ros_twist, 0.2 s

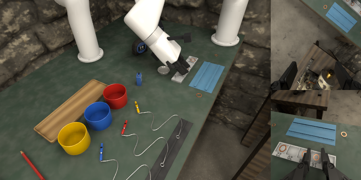R 281 59 39, 30 64 -71, 90 -43 0, 26. L 453 324 229, 6 -15 -99, -100 2 -7, 89. Camera 834 -130 470, -72 0 -69, 8 99 -9

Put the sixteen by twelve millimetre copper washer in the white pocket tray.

right_twist: {linear: {x: 0.051, y: 0.009, z: 0.044}, angular: {x: 0.04, y: -0.04, z: -0.13}}
right_gripper: {position: 0.026}
left_twist: {linear: {x: 0.000, y: 0.000, z: 0.000}, angular: {x: 0.00, y: 0.00, z: 0.00}}
left_gripper: {position: 0.089}
